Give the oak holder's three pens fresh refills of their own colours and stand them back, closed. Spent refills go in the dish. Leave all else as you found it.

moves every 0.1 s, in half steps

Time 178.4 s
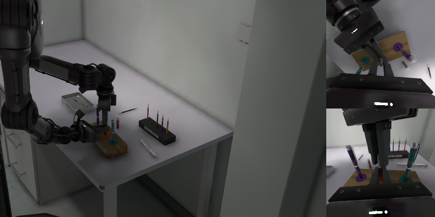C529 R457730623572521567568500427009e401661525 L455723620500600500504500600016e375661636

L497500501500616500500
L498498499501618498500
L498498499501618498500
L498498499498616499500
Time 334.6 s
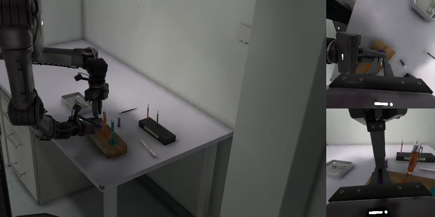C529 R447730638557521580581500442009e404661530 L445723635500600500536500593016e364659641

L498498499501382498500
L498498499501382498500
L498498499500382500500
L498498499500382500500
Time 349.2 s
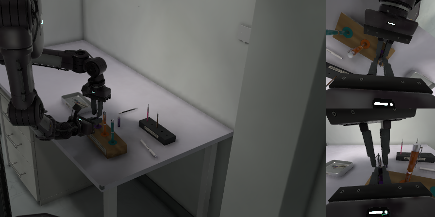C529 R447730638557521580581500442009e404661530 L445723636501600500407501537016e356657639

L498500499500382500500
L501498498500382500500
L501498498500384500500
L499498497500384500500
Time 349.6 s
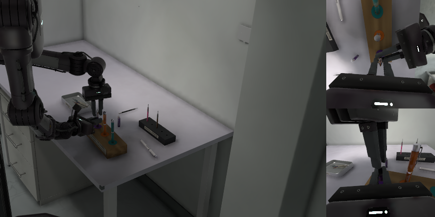C529 R447730638557521580581500442009e404661530 L445723635501600499413500450016e355657639

L498498499502384501500
L498500499500384500500
L498500499500382500500
L499498497500382500500
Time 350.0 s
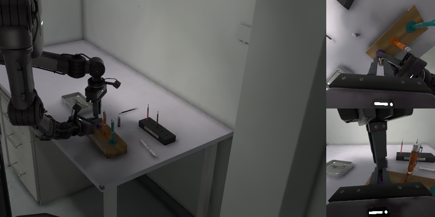C529 R447730638557521580581500442009e404661530 L445723636500600500484500401016e356657639

L498498499500384500500e523508496
L498500499500384500500
L499500497500382500500
L498498499500382500500
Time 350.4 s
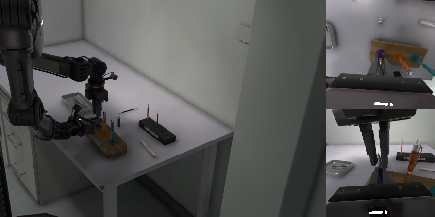C529 R447730638557521580581500442009e404661530 L445723635501600500567500426016e360659637

L498498499500384500500
L498498499500384500500
L498500499500384500500e515502495
L498500499499382502500e502500501
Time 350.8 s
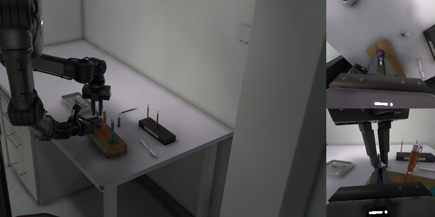C529 R447730638557521580581500442009e404661530 L445723635501600500600499505016e365660634

L497498501500382500500e501498503
L498498499500390500484e500500500
L499500497500432500500
hold
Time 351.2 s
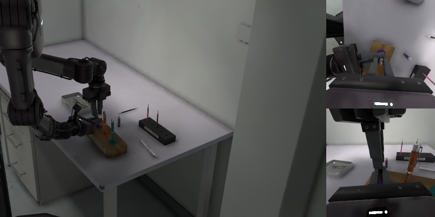C529 R447730638557521580581500442009e404661530 L445723636500600500570500571016e365659635

hold
L498498499500500500500
hold
hold
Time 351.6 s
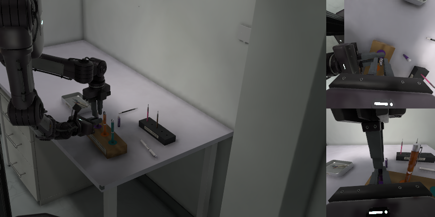C529 R447730638557521580581500442009e404661530 L445723636500600500569500572015e365659635

hold
hold
hold
L499500497500508500500
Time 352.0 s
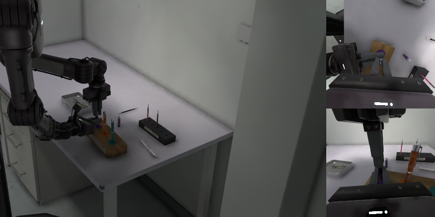C529 R447730638557521580581500442009e404661530 L445723636500600500570500572008e365659635

L499500497500550500500
L498500499500594500500
L498500499500614500500
L499500497500618500500
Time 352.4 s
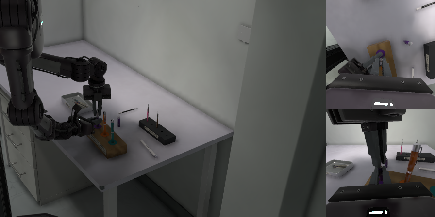C529 R447730638557521580581499442009e404661530 L445723636500600500599500510008e361659637

L497500497500618500500
L497500497500616500500
L496500499500616500500
L496500499500616500500
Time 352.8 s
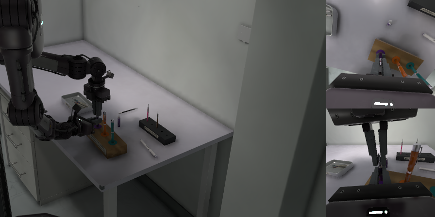C529 R447730638557521580582499442009e404661530 L445723636500600500570500429008e357657639

L496500499500616500500
L497500497500618500500
L497500497500618500500
L496500499502616501500
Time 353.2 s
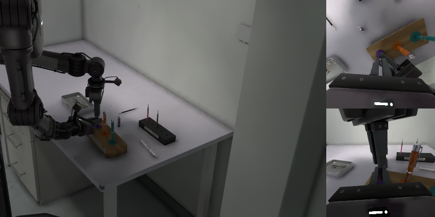C529 R447730638557521580581499442009e404661530 L445723636501600500489500401008e355657639

L496500499502616501500
L498500499500616500500
L499500497500616500500
L499500497502618501500
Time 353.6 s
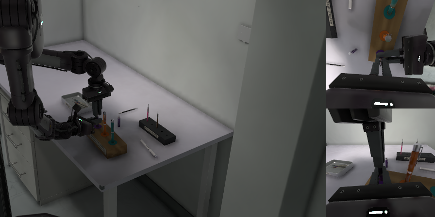C529 R447730638557521580581499442009e404661530 L445723636501600500416500446008e356657639

L498500499502618501500
L498500499500616500500
L496500499500616500500
L499500497500618500500
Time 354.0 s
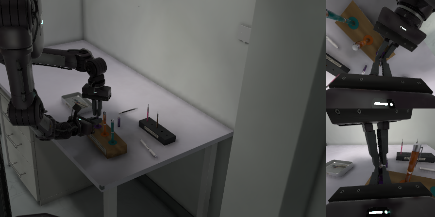C529 R447730638557521580582499442009e404661530 L445723636500600500405500532008e359658640

L498500499500618500500
L498500499500616500500
L499500497503616499500e523504517
L499500497500618500500e515504512
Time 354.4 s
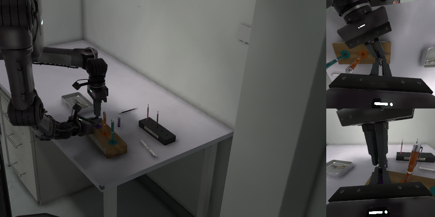C529 R447730638557521580581500442009e404661530 L445723636500600500466500594008e365659642

L499500497500618500500e505500504
L499500497500616500500e502500505
L496500499500616500500e506502502
L498500499500610500500e510502508
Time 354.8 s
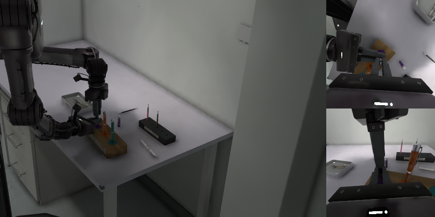C529 R447730638557521579581499442009e404661530 L445723636500600500550500586008e366659643

L499500497500570500500
hold
hold
L497500497500500500517
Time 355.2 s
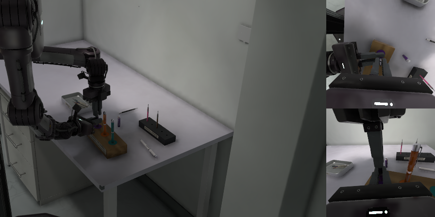C529 R447730638557521579581500442009e404661530 L445723636500600500567500574008e367660645

hold
hold
hold
L500498500
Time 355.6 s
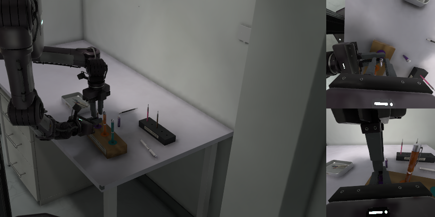C529 R447730638557521580581500442009e404661530 L445724636500600500567500574025e367659645

hold
L499496497500498500500
L499490497500490500500
L499482497500480500500e488500457
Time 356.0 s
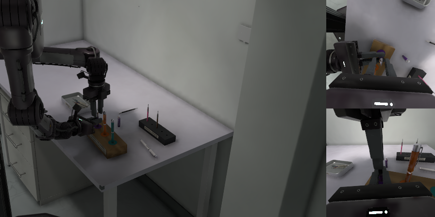C529 R447730638557521580581500442009e404661530 L445722636500600500563500578025e367660642

L501468498502466501500e485498437
L500458500502450501500e493496429
L503454503506436500500e501496441
L510456508508426501500e507498464
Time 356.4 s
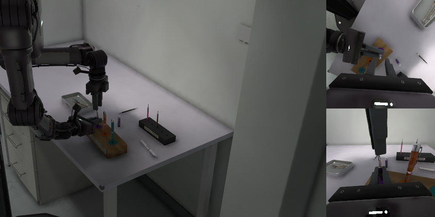C529 R447730638557521580581500442009e404661530 L446713636499600502527498596025e365659628

L518468515510416502500e515502495
L526482522510412502500e519506522
L532500529513412499500e524510545
L537514533515412495500e528510562
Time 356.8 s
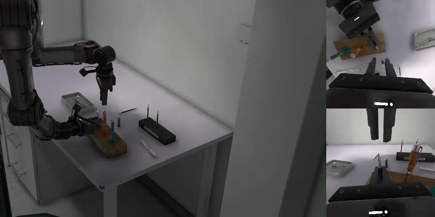C529 R447730638557521580581500442009e404661530 L452711642495599509461490592025e369660631

L540526536514412492500e527506570
L540536536511414489500e528502568
L538546536507416488500
L535552532500418487500
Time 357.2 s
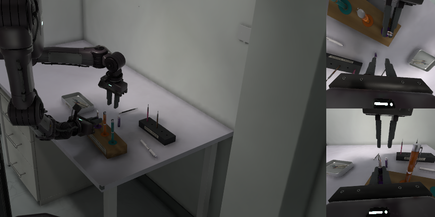C529 R447730638557521580581500442009e404661530 L461720650495599512413490548025e375661644

L529556524492426486500
L525554518486434486500
L515544510486452491500
L507530503489470494500
